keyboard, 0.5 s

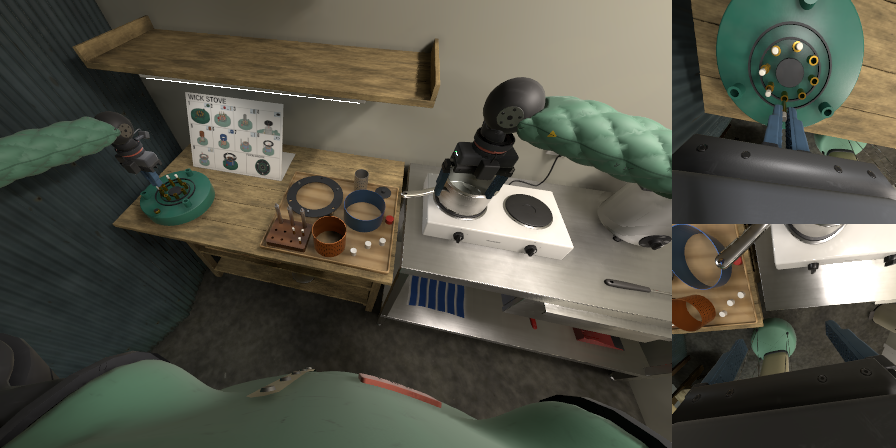R 306 433 424, 0 100 0, 100 0 -9, 110. L -628 614 645, 0 100 0, 97 0 -22, 7. Base. Camera 1557, 0 80 60, 100 0 0

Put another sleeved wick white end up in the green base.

L> f7 x7
